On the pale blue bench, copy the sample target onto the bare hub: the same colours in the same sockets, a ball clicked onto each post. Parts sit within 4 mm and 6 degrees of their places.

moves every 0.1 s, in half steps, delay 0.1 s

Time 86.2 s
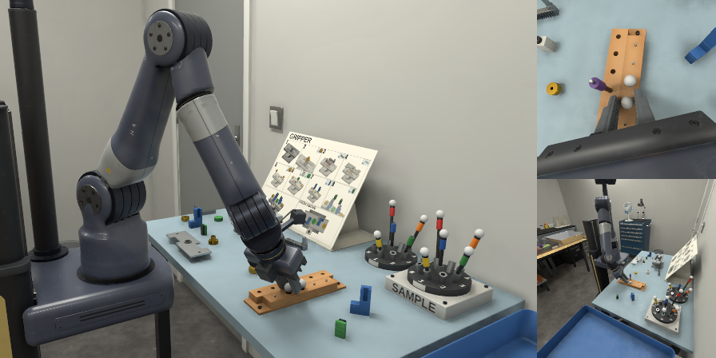C514 R513614466534583545581498441027e459492458

hold
hold
hold
R500496500
R500478500
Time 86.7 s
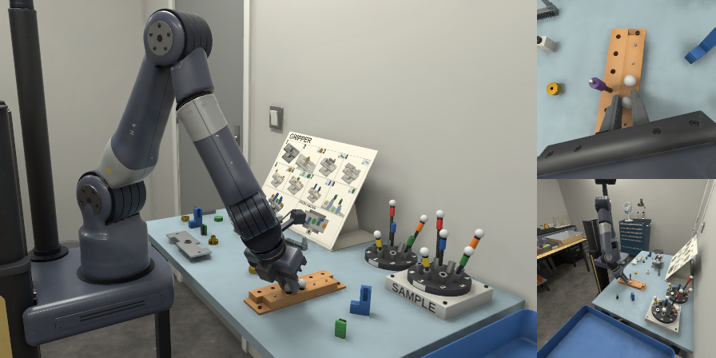C514 R513614466534583545581498441017e459492458

R500456500
R500432502
R504414504
R506400508
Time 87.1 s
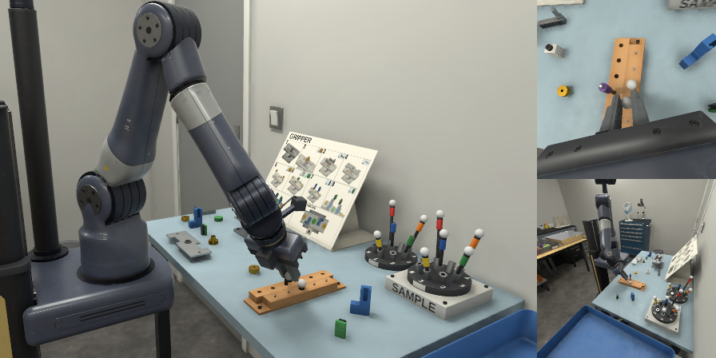C514 R513605466534583544581498441017e451487462

R509396514
R513398519
R519400527502502500500
R526404537502504500500
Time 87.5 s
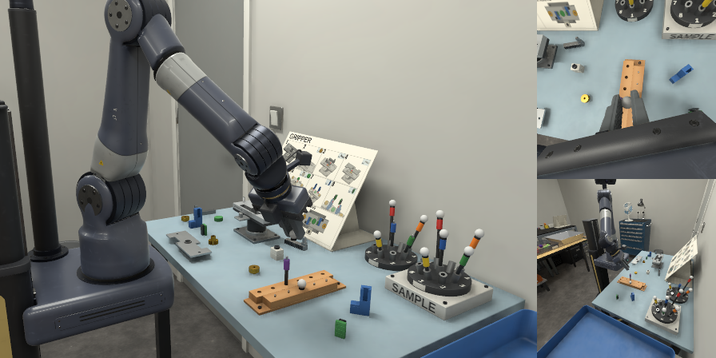C514 R515583469534583544581498441017e437481471

R532412544
R545424554500504500500
R555434561
R563450565502504500500
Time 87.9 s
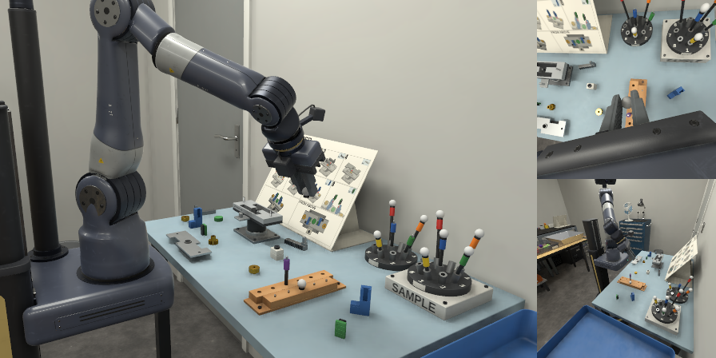C514 R522563478536583543579498438017e429479476

R571462566502506500500
R579478566502506500500
R583490564500504500500
R587506562500504500500
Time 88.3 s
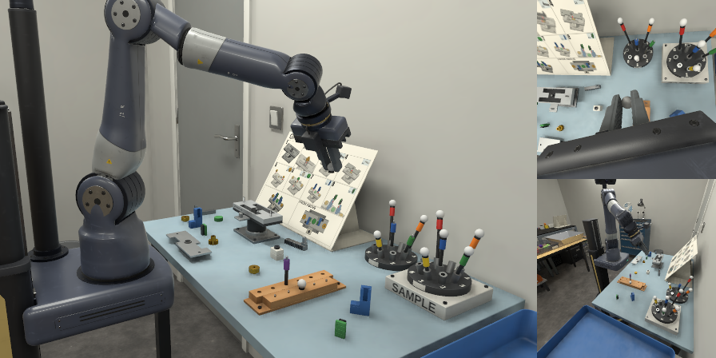C514 R537554492537583542576499435017e437481478

R587516558502504500500
R585524554502504498500
R585530550500504498500
R583542548500504498500
